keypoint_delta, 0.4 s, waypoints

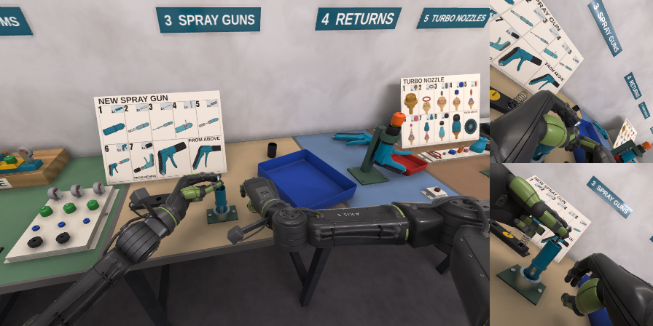R 9 444 439, -17 83 53, -27 -56 78, 18, tips 15 30 124, 23 63 125, 7 63 125, -10 40 66, -22 39 60. L -74 366 430, 92 1 39, 39 1 -92, 1, tips 15 -38 125, 24 -54 126, 6 -54 125, -9 -41 57, -21 -40 52. Base. Head -11 35. Camera 1282, 0 58 81, 100 0 0

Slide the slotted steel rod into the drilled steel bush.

R500500500t500500499i500500500m500501500r500500500l500500500 L502494495493512516495513507t502481493i498510496m500507496r500500500l500499499 B500500500
